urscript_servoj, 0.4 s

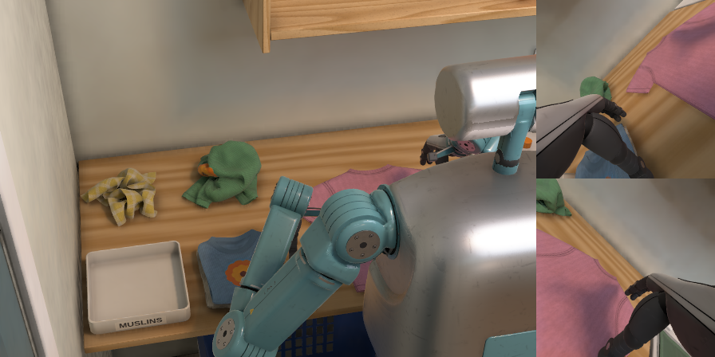R joints 39 15 -41 120 9 -106 45, 465 -90 104, 0 0 -100, 100 1 0, 96, tips 15 -9 124, 21 102 125, 4 103 125. L joints -1 36 -1 143 26 -94 28, 358 276 68, -6 0 -100, -100 2 6, 96, tips 15 11 123, 21 -102 125, 4 -103 125. Torso joints 329. Base. Camera -805 561 1234, 75 -16 -64, -20 -98 1
servoj([0.6737, 0.2585, -0.7234, 2.0997, 0.1498, -1.8568, 0.7817]) # right
rq_move(0) # right
set_thumb([0.015, -0.009, 0.124]) # right
set_index([0.021, 0.102, 0.125]) # right
set_middle([0.004, 0.103, 0.125]) # right
servoj([-0.0197, 0.6346, -0.0248, 2.4940, 0.4607, -1.6480, 0.4957]) # left
rq_move(0) # left
set_thumb([0.015, 0.011, 0.123]) # left
set_index([0.021, -0.102, 0.125]) # left
set_middle([0.004, -0.103, 0.125]) # left
set_torso([0.329])
set_base([0.000, 0.000, 0.0000])

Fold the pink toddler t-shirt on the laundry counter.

servoj([0.6738, 0.3200, -0.6763, 2.0891, 0.2609, -1.7654, 0.6729]) # right
rq_move(102) # right
set_thumb([0.015, 0.012, 0.124]) # right
set_index([0.021, 0.081, 0.125]) # right
set_middle([0.004, 0.083, 0.125]) # right
servoj([0.0514, 0.6416, -0.0952, 2.4991, 0.5041, -1.6163, 0.4209]) # left
rq_move(83) # left
set_thumb([0.015, -0.002, 0.124]) # left
set_index([0.021, -0.081, 0.125]) # left
set_middle([0.004, -0.083, 0.125]) # left
